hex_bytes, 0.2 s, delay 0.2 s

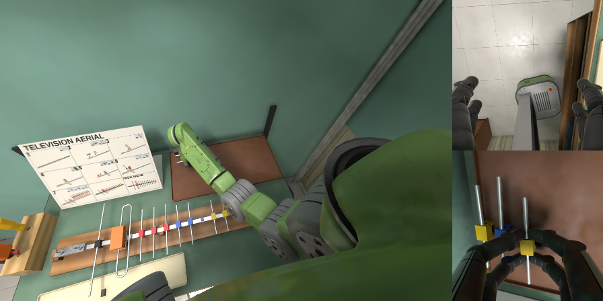R -175 731 458, -6 98 20, 28 21 -94, 1, tips 18 -9 145, 18 8 145, -18 8 145, -18 -9 145. L -484 628 -311, 0 100 0, -15 0 99, 126, tips 18 74 147, 18 -74 147, -18 -74 147, -18 74 147. Base. Head -25 55. Camera 762, 0 82 57, 100 0 0

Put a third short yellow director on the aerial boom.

82B8227457EF815861FFF800800800800800800800800800800800800800800800800800800000800800800800800800800800800800800800800800800800800
